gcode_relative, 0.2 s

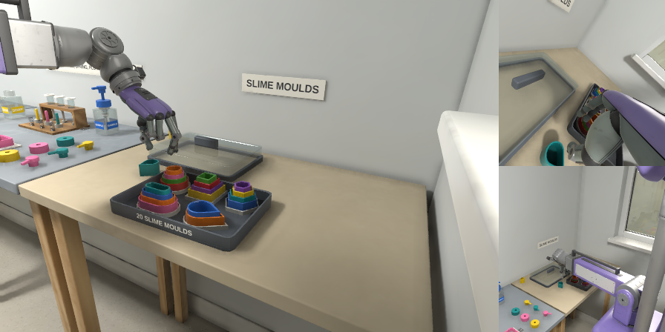R 601 -200 77, 1 -1 -100, 14 -99 1, 46, tips 15 17 122, 24 79 123, 7 78 123, -8 32 78, -19 32 70. Base. Camera 133 -684 293, 82 44 -37, 49 -87 3

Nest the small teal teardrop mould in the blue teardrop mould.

G91 G1 X2.5 Y25.5 Z-10.1 A0.1 B0.1 C-10.0 S46.6
